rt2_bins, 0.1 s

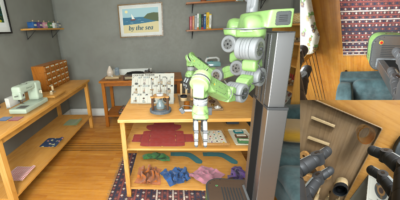R 335 -470 192, 0 0 -100, 89 46 0, 55, tips 19 -36 147, 18 35 147, -18 36 147, -18 -36 146. L 325 475 218, 1 0 -100, 0 -100 0, 126, tips 18 74 147, 18 -74 147, -18 -74 147, -18 74 147. Base. Camera 393 1386 685, 15 -94 -31, -99 -14 -5

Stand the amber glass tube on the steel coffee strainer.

0 135 134 125 128 128 128 143 128 128 128 128 128 128 128 128 128 128 128 128 128 128 128 128 128 128 0 128 128 128 128 128 128 128 128 128 128 128 128 128 128 128
